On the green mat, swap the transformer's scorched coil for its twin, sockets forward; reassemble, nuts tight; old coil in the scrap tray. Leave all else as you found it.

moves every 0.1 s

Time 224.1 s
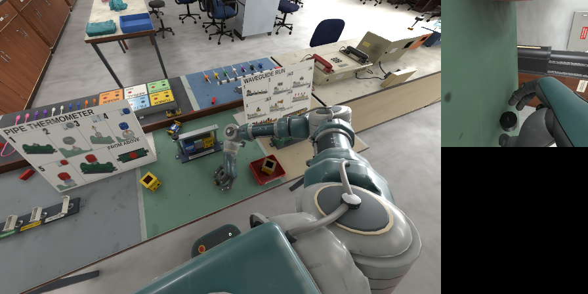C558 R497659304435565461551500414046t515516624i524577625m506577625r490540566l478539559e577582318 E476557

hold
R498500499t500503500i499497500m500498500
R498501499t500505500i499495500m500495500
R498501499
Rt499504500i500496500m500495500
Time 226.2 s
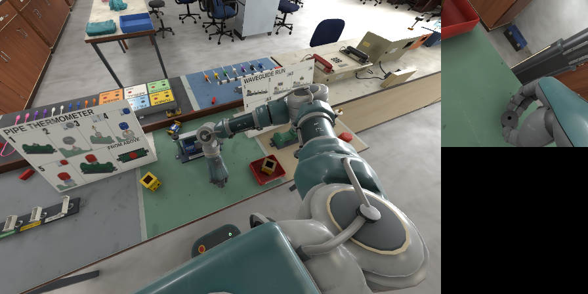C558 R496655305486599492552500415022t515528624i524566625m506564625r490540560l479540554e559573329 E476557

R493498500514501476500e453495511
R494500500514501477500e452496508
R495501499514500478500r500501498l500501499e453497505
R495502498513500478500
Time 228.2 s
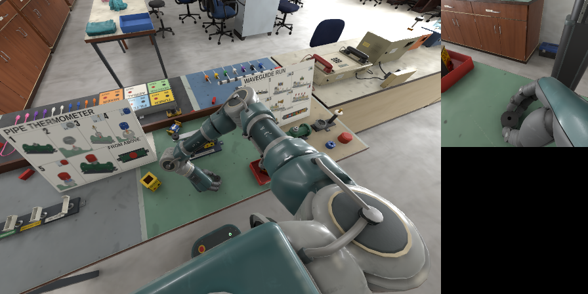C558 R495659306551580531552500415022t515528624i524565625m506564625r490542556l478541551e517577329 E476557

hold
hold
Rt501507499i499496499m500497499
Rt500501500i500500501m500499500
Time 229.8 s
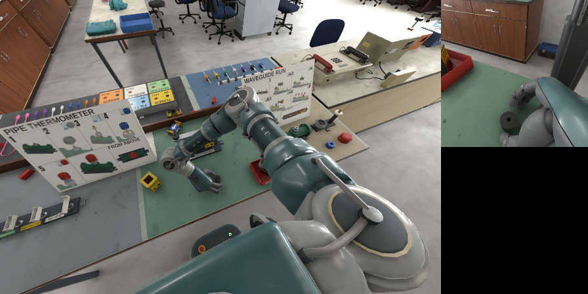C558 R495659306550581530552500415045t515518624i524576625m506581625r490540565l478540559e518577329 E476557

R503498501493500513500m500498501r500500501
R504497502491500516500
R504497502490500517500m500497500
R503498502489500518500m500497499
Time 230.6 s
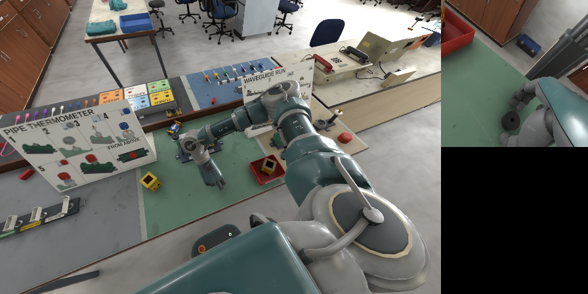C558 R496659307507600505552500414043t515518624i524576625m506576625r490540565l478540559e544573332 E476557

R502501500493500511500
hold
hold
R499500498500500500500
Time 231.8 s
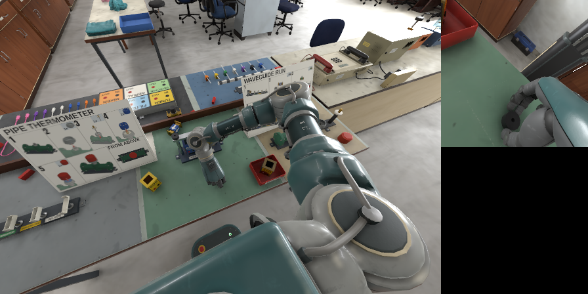C558 R496659307500600500552500414027t515524624i524567625m506567625r490540565l478540559e550573331 E476557

Rt500504500i500495500m500495500
Rt500501500i500495500m500495500
Ri500499500m500499500
Rt501508498i499498499m500497498
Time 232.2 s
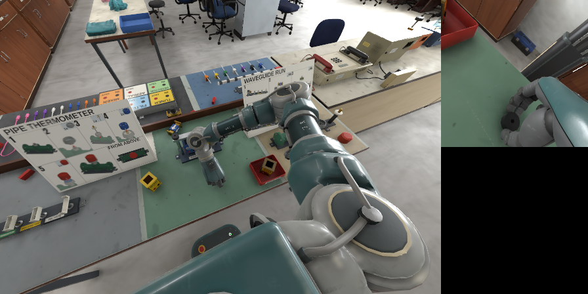C558 R496659307500600500552500414025t515524625i524563626m506564626r490540565l478540559e550573331 E476557

Rt501516496i499496498m500495497r500500497l501500498
Rt502519495i499493498m500492497
R500494498i499492498m500492497l501500497
R500486499500499500500t501516496m500491497r500500497
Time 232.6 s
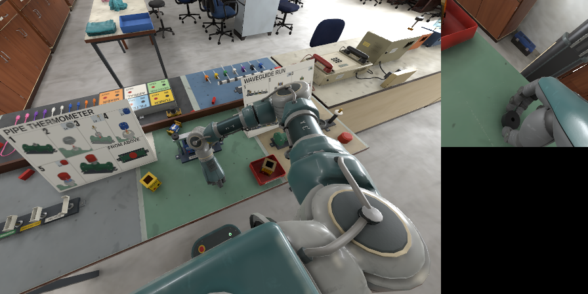C558 R496658307500600500552500414022t515527624i524564625m506564625r491540563l479540556e550573331 E476557

R499478504500493500500l500500498
R499473511500485500500r500500497l500500498
R498466521500471500500
R497461529500460500500r500500497l500501498
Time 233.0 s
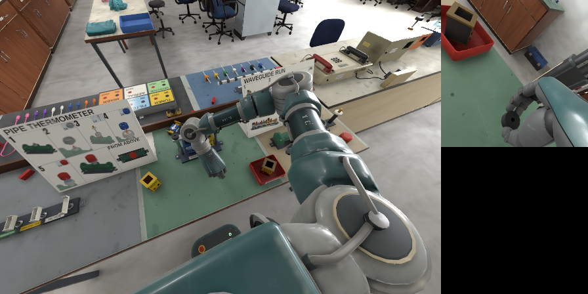C558 R495646314499600500573500432022t515527624i524563625m506564625r491540559l479540554e548567333 E476557

R497458535501452499500e479465507
R497458537501449499500r499501498l500501498e481454506
R498459538501448499500e487452502
R498460539500448499500e497457499
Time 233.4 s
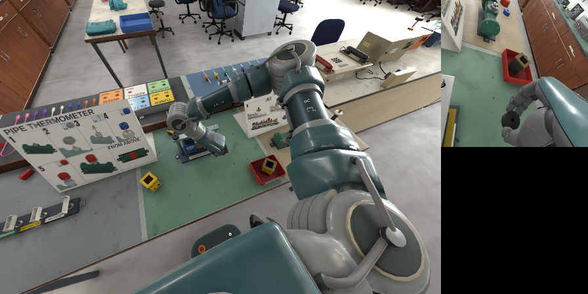C558 R495630329499600500600501495022t515527624i524563625m506564625r490541557l478541552e542551335 E476557

R499465538500448499500r500501499l500501499e509467497
R498466539501448499500e518470495
R498470538501449500500e525471492
R498474537501450500500r500502499e531480491
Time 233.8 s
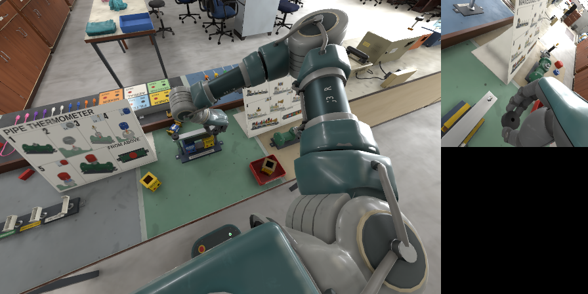C558 R494617345500600499579501562022t515527624i524563625m506564625r490542556l478542551e548537333 E476557

R498483532501456500500e534492492
R498492527501463500500
R498504518501474500500
R499511511501484500500
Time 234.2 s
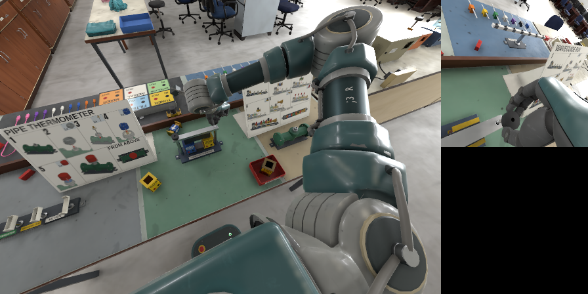C558 R493616355500600500543500590022t515527624i524563625m506564625r490543556l478542551e558536330 E476557

R499510503500493500500
R499505500
hold
hold
hold
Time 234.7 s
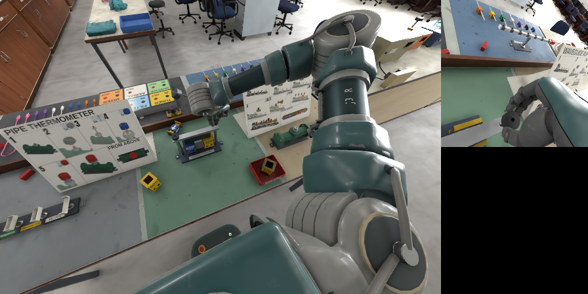C558 R493618356500600500539500592022t515527624i524563625m506564625r490543556l478542551e560537330 E476557

R500502499
R499505499
R499507498
R499507498
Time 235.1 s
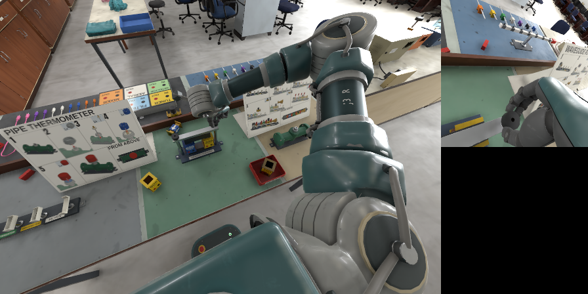C558 R493620356500600499540500592022t515527624i524563625m506564625r490543556l478542551e559538330 E476557

R499507498
R500506499
R500504499
hold
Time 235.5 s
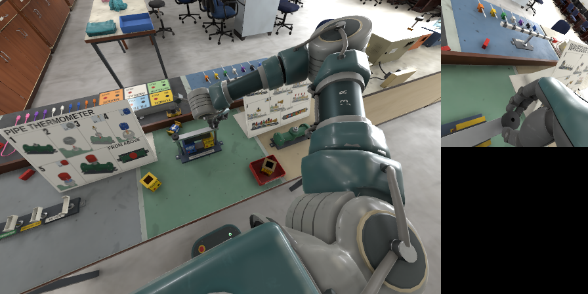C558 R493622356500600500539500592022t515527624i524563625m506564625r490543556l478542551e559539331 E476557

hold
R500501498500522500500
R500501498500544500500
R499501498500557500500
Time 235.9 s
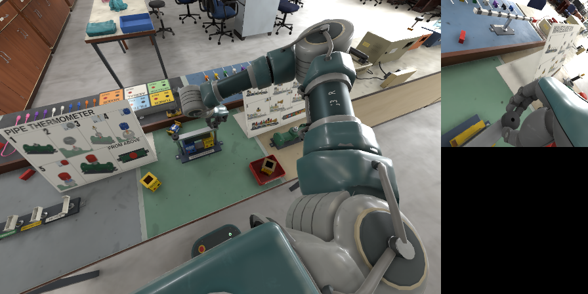C558 R493622356500600500571500571021t515527624i524563625m506564625r490543556l478542551e553541332 E476557

R499501498500558500500e465513507
R500501498500559500500e468504504
R499501498500559500500
R499501498500559500500
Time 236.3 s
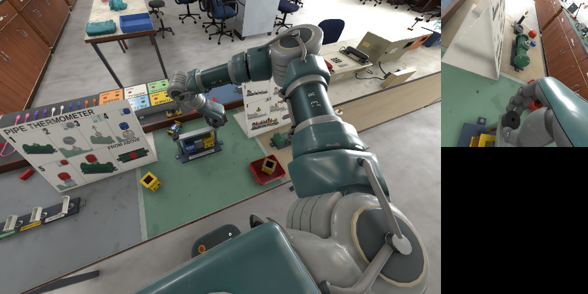C558 R493622356500600501600500498021t514527624i524563625m506564625r490543556l478542551e541544334 E476557

R499501498499558501500
R500501498500558501500
R499501498500558501500
R499501498500559500500
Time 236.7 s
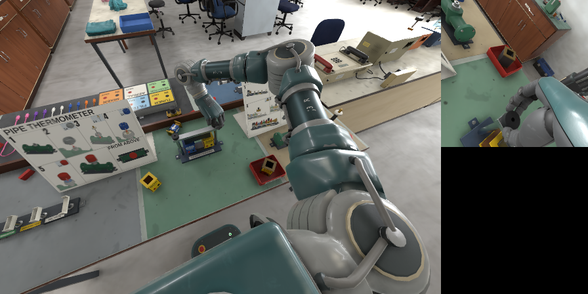C558 R493622356500600500568500427021t515527624i524563625m506564625r490543556l478542551e540550335 E476557

R499501499500559501500
R500501499500559501500
R500501499500559501500
R499501499500559501500e540502493
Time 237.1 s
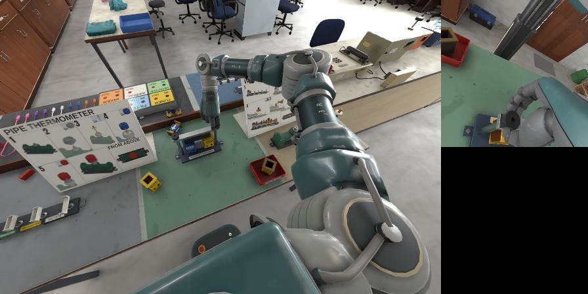C558 R493622355500600500494500400021t514527624i524563625m506564625r490543556l478542551e550554334 E476557

R500501499501559500500
R500501500501559500500
R500501500501559501500
R500501500501559501500t503516496
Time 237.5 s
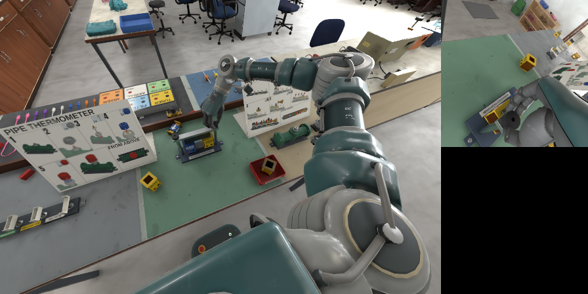C558 R493622356501600500424500435021t514527624i524563625m506564625r490543556l478542551e569553328 E476557

R500501500501558501500
R500501500501553501500e535489479
R501501500501547501500t503516496i498491497
R501501500501538500500
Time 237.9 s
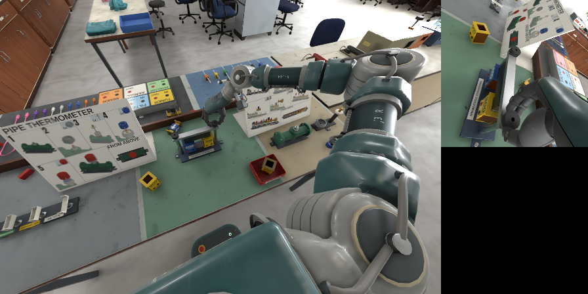C558 R493621356500600500400500499021t515528624i524564625m506564625r490543556l478542551e583548321 E476557

R500501500500523501500
R500501499
hold
hold
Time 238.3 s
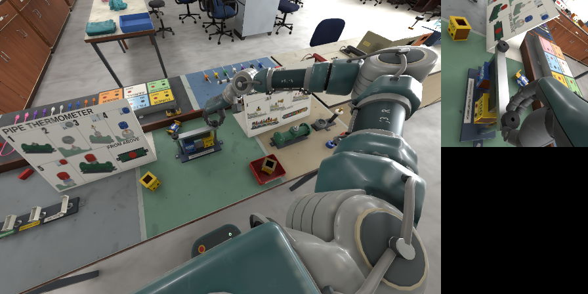C558 R492621356499600499401499512021t516527624i524564625m506564625r490543556l478542551e585546319 E476557

R501501499501498499500t501510497i499494498m500494498
R502501498501495499500t500502500i500499500m500499500
R502501498501489499500t500499500i500501500m500501500
R502502498500481500500t500498500i500501500m500501500
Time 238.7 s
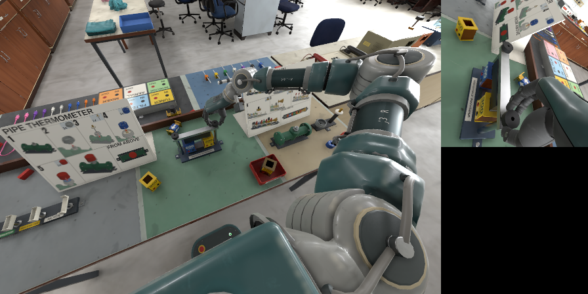C558 R493621356500600500400500503024t516527624i525566626m506566626r490543556l478542551e585547319 E476557

R501502498500466500500t500498500i500501500m500501500e486517511
R501501498500451499500t500497500i500501500m500502500
R500500498500443500500t500495500i499505499m500505499r500499502l500499501
R499499498500441500500t499497500i499506499m500505499r500497503l500500503
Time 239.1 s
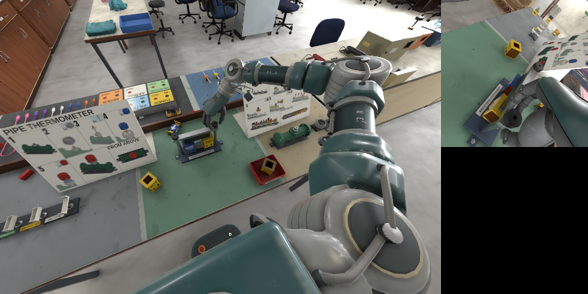C558 R493622355500600500419500441032t516523624i524570625m506571625r490542557l478541552e576553325 E476557

R499499498500442500500t499498500m500505499r500498506l500499504
R498499498500442500500i500501500m500501500r500499504
R499499498500442500500m500499500l501498505e448496516
R499499498501442499500r500500502l501498503
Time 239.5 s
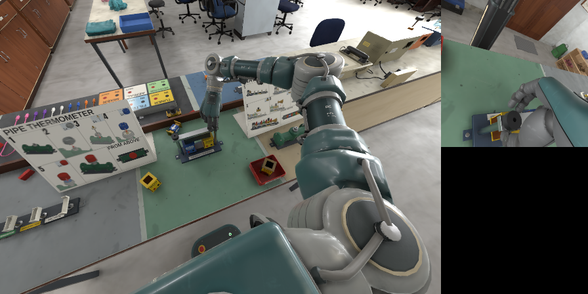C558 R493623355499600499487499401036t515522624i524572625m506573625r490541561l478540557e557555332 E476557

R500498499501442499500l501499503
R500499499501442499500r500500502
R499499499501442499500r500500502
R499499499501441499500r500500502l500500501
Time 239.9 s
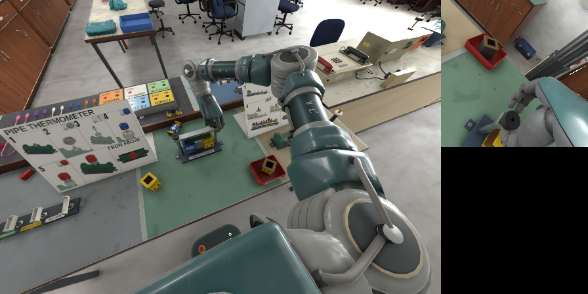C558 R493623355499600499562500421035t515522624i524572625m506572625r490540564l479539559e543553334 E476557

R500499499501441499500r500500502e479472500
R500499499501442500500
R500498499501443500500
R500500499500442500500
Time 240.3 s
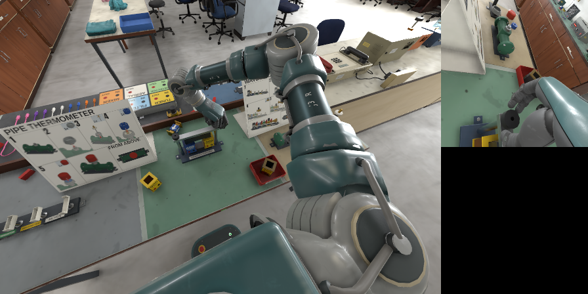C558 R493622355499600500600501490035t515522624i524572625m506572625r490540566l479539560e539544334 E476557

R500499500501442499500
R499499499501443499500
R499499498501443500500
R499499499500443500500
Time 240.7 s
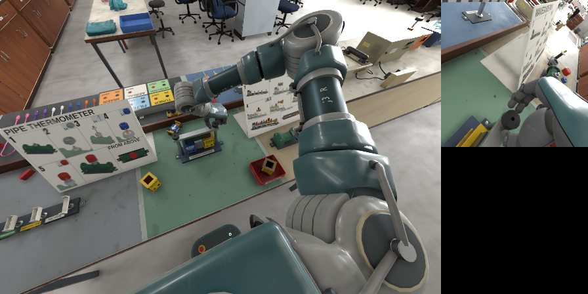C558 R493623355500600500576500565035t515522624i524572625m506572625r490540566l479539560e546538333 E476557

R499499499500442500500
R499499499500442500500e547501488
R500500498501443500500e557512484
R501500499501443500500e561518479
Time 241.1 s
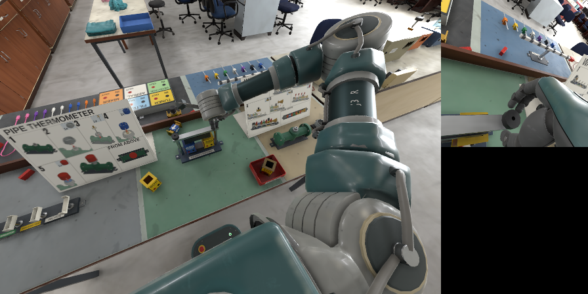C558 R493622355500600500506500600035t515522624i524572625m506572625r490540566l479539560e564537329 E476557

R501500499501443500500e557519476
R500499500500444500500
R500499500500450500500
R499500500500457500500
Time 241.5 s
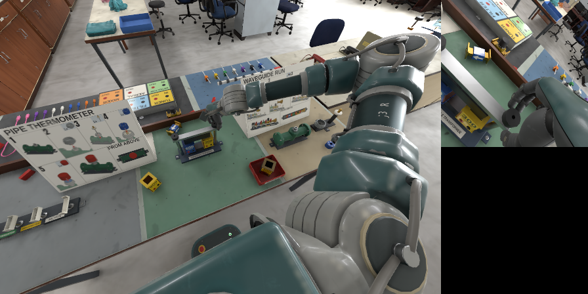C558 R493623355501600500437501578035t515522624i524572625m506572625r490540566l479539560e582542320 E476557

R499500500500463501500
R499499500500476501500
hold
hold
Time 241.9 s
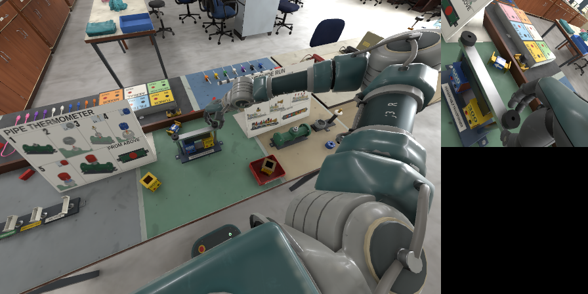C558 R493622355500600500418500557035t515522624i524572625m506572625r490540566l479539560e584540318 E476557

hold
Rt500505500i500497500m500495500
R500500499
Ri500496500m500495500
Rt500504500i500497500m500495500
Rt500504500i500497500m500495500
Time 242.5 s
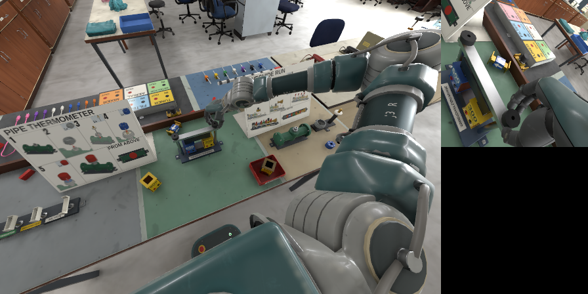C558 R493623356500600500418500558025t515527624i524567625m506566626r490540566l479539560e585540318 E476557

Rt500499500i500497501m500501500
Ri500496501m500501500
Rt500503499i499500500m500497499
Rt500510498i499497498m500494498r500500499l500500499
Rt500511498m500493498r500500497l501500497
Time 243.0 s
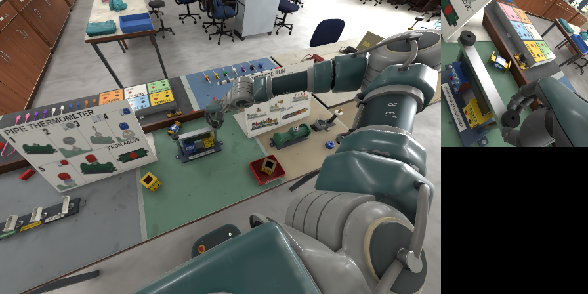C558 R493623356500600500418500558023t515528624i524566625m506566625r490540565l479539559e585540318 E476557

R500500498500507500500t501512498i499495499
R500500498500522500500t501512497i499495499m500493498r500500497e504518500
R499500498500535500500r500500497l500500497e501529503
R500500499501544500500t501513496i499494498m500491497
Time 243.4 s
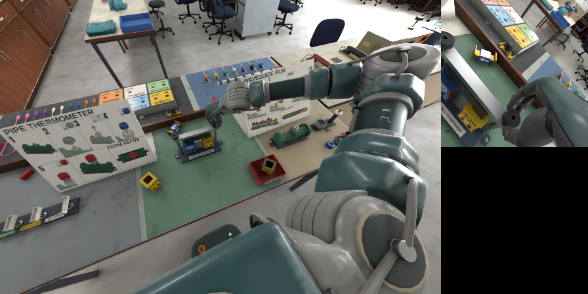C558 R493622355500600499441500581022t515529624i524566625m506566626r490540561l479539555e585545319 E476557

R500500499501552500500t501514496i499493498r500500497
R499500499500558500500t501516495i499492498m499490496r500500497l500501498
R499500499500560500500l500501498
R499500499500560500500i499493498r500501498l500501498e448504523
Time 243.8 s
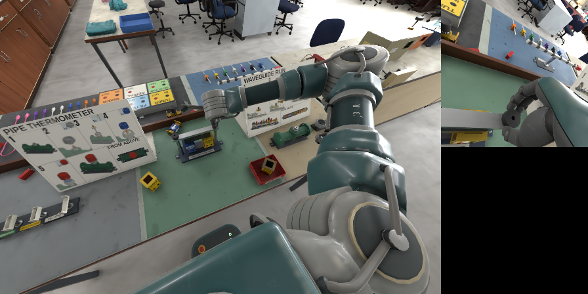C558 R493622355499600500515500599022t515529624i524565625m506565625r491540558l479540553e572549327 E476557

R500499499500560500500l500501498
R500499499500561500500
R500500499499561499500r499501499l500501499e451496512
R500500498499560499500e453477508
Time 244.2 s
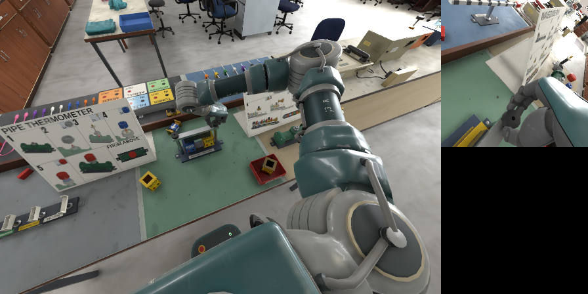C558 R493622355499600500583501555022t515528624i524565625m506565625r490542557l478541551e553551333 E476557

R500499498499560499500e456470504
R501499498500560500500i499495499r500502499e467486502
R501499499500560500500
R501499498500560500500
